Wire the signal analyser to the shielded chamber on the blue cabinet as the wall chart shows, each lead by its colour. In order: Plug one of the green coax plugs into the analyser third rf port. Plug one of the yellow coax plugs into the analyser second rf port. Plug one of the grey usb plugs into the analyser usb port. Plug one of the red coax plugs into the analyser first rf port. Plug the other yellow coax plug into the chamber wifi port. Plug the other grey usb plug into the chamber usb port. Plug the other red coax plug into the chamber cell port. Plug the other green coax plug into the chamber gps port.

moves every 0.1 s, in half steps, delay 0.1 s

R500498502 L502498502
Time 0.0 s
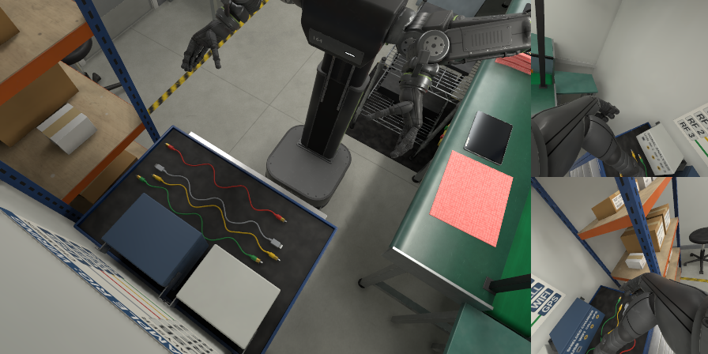C565 R465651395489544411409531526081t513490603i518589604m503590605r489590602l476588586e469604495 L571646341420540455442465573081t513510603i518411604m503411605r489410602l476412586e665614390

Lm500501500
Li498500500m500516499r500509501l500502501
Li497500500m500537488r500536496l502520506
Li496500500m501546468r502553473l505545497
R502500504 L500500504m502534464r502542457l506551473
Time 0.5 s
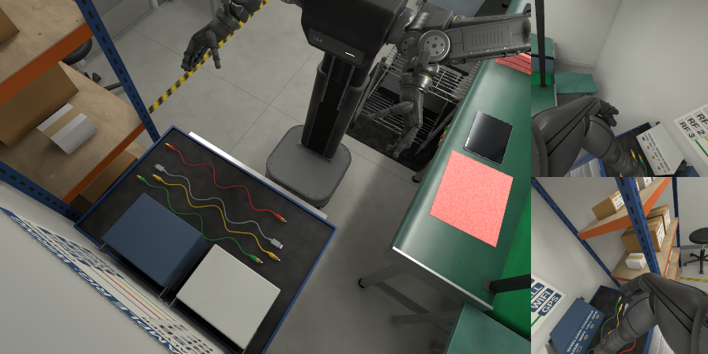C565 R465651395489544411409531526081t513490603i518589604m503590605r489590602l476588586e469604495 L571646341420540455442465573068t513510603i515411604m504449591r489449595l479437591e665614390

Li498500500m501514475r502518463l503530461
Ll501508470
Lm500501495l500500489
Lm500500496r500500496l501500496
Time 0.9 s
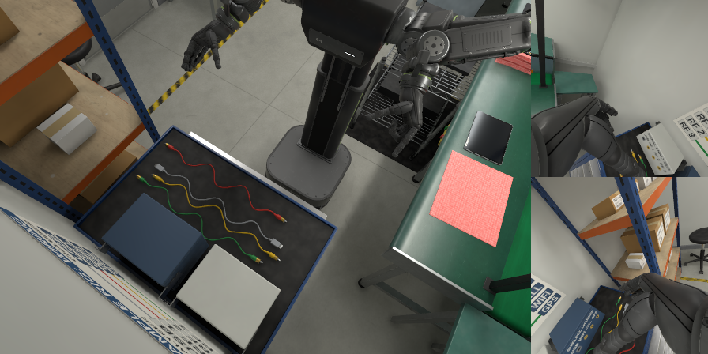C565 R465651396489544411409531526081t513490603i518589604m503590605r489590602l476588586e469604495 L571646341420540455442465573061t513511603i513411604m505463566r491467558l482467552e665614390

Rm500499500
Ri498500500m500484499r500491501l500498501 Lr500500498
Ri496500500m500463488r500464495l502480506
Ri496500500m501454468r502447472l505455497
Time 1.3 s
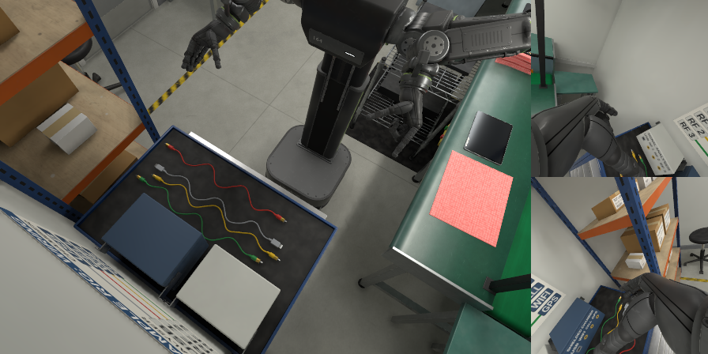C565 R465651396489544411409531526077t513490603i516589604m503570603r489575603l477581589e469604495 L571646341420540455442465573061t513511603i513411604m505463563r492467556l482467550e665614390

Rm502466464r502459456l506450473
Rm501486475r502482464l503470461
Rl502491470
Rm500499495r500500496l500500487
